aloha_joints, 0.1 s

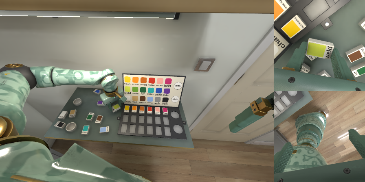R joints 108 49 -72 132 -111 131 -140, 294 -186 346, 0 0 -100, 0 -100 0, 110. L joints 72 63 -89 116 -135 94 88, 381 290 71, 0 0 -100, -87 49 0, 47. Torso joints 427. Base. Head 24 46. Camera 112 33 566, 63 28 -72, 41 -91 0
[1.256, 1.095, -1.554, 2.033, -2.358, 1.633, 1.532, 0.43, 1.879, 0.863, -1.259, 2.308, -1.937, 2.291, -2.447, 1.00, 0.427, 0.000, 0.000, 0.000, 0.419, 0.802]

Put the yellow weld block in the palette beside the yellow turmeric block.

[1.195, 1.002, -1.489, 2.071, -2.438, 1.719, 2.070, 0.34, 1.877, 0.864, -1.259, 2.308, -1.938, 2.290, -2.447, 1.00, 0.428, 0.000, 0.000, 0.000, 0.417, 0.802]
